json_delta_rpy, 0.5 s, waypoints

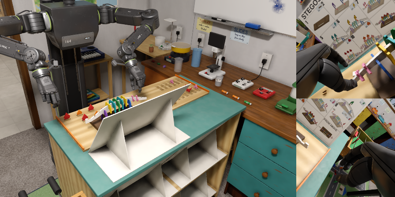R 519 -313 177, 0 0 -100, 100 1 0, 19, tips 13 24 105, 20 55 105, 5 55 105, -9 34 55, -19 34 49. L 564 82 136, 6 0 -100, -100 -4 -6, 21, tips 13 -15 105, 12 -61 105, 5 -36 59, -8 -33 53, -19 -34 46. Base. Camera 1406 -574 721, -65 57 -51, 64 77 4

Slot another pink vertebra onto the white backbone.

{"right": {"position": {"x": 0.0, "y": 0.6, "z": 0.2}, "rotation": {"roll": -0.1, "pitch": 0.0, "yaw": 0.0}, "grip": 0.24, "thumb": {"thumb_x": 0.1, "thumb_y": 0.0, "thumb_z": 0.0}, "index": {"index_x": 0.0, "index_y": -0.1, "index_z": 0.2}, "ring": {"ring_x": -0.1, "ring_y": 0.5, "ring_z": -0.3}, "little": {"little_x": 0.3, "little_y": 0.0, "little_z": -0.2}}, "left": {"position": {"x": -59.8, "y": 195.3, "z": -20.7}, "rotation": {"roll": 0.0, "pitch": 1.7, "yaw": -1.0}, "grip": 0.24, "thumb": {"thumb_x": -0.4, "thumb_y": -1.7, "thumb_z": 0.0}, "index": {"index_x": -0.1, "index_y": -0.8, "index_z": -0.1}, "middle": {"middle_x": 0.0, "middle_y": 0.0, "middle_z": 3.9}, "ring": {"ring_x": 0.0, "ring_y": -1.1, "ring_z": 2.4}, "little": {"little_x": 0.3, "little_y": 0.1, "little_z": 2.9}}, "base": {"forward": 0.0, "left": -0.2, "turn_left": 0.0}}
